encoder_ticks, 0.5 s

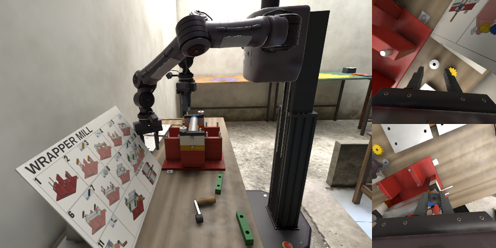R joints 110 1 -112 97 -65 17 -154, 409 57 195, 0 0 -100, -34 -94 0, 25. L joints 92 22 -124 67 -65 12 78, 559 207 60, -5 9 -99, 87 50 0, 46. Torso joints 745. Base. Camera 338 960 440, 8 -94 -34, -100 -7 -4
3305,2060,770,3155,1304,2244,297,25,3090,2293,633,2815,1314,2188,2932,46,745,0,0,2048

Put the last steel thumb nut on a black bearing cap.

3305,2063,768,3157,1304,2242,296,13,3090,2291,633,2814,1313,2189,2932,46,745,0,0,2048
